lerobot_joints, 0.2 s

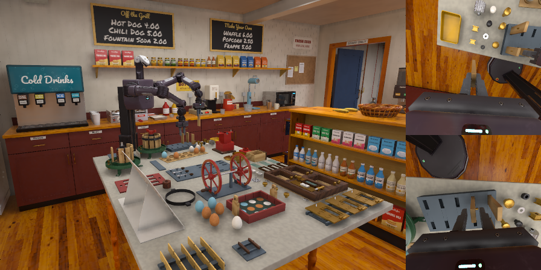R joints 89 2 -115 83 -65 2 29, 441 38 117, 0 0 -100, 60 80 0, 29. L joints 118 38 -130 90 -69 22 -79, 538 258 269, 0 0 -100, -60 -80 0, 10. Torso joints 851. Base. Camera 1251 -2098 621, -27 94 -22, 96 27 -1
{"right_j1.pos": 89.4, "right_j2.pos": 1.9, "right_j3.pos": -114.6, "right_j4.pos": 83.0, "right_j5.pos": -65.3, "right_j6.pos": 1.9, "right_j7.pos": 28.6, "right_grip.pos": 26, "left_j1.pos": 118.5, "left_j2.pos": 38.3, "left_j3.pos": -129.6, "left_j4.pos": 90.3, "left_j5.pos": -68.7, "left_j6.pos": 21.7, "left_j7.pos": -78.8, "left_grip.pos": 9, "t1.pos": 851.4, "forward.pos": 0.0, "left.pos": 0.0, "turn_left.pos": 0.0}

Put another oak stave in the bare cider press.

{"right_j1.pos": 89.3, "right_j2.pos": 1.9, "right_j3.pos": -114.5, "right_j4.pos": 83.0, "right_j5.pos": -65.5, "right_j6.pos": 1.9, "right_j7.pos": 29.0, "right_grip.pos": 0, "left_j1.pos": 118.5, "left_j2.pos": 38.3, "left_j3.pos": -129.6, "left_j4.pos": 90.2, "left_j5.pos": -68.7, "left_j6.pos": 21.7, "left_j7.pos": -78.8, "left_grip.pos": 0, "t1.pos": 851.4, "forward.pos": 0.0, "left.pos": -0.1, "turn_left.pos": 0.0}
